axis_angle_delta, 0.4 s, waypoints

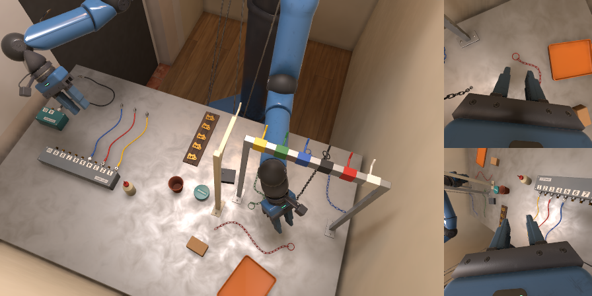R 700 -121 278, -9 64 -77, 62 -57 -54, 36. L 526 567 106, 15 46 -88, 96 -28 1, 33. Base. Camera 843 584 1119, -35 -30 -89, -66 75 0

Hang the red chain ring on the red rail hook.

right position: -0.1 -0.1 0.0; rotation: 0.81 -0.54 0.24 0.1
left position: 0.5 1.4 -4.7; rotation: 0.59 -0.03 0.80 10.1
base: 0.0 0.0 0.0
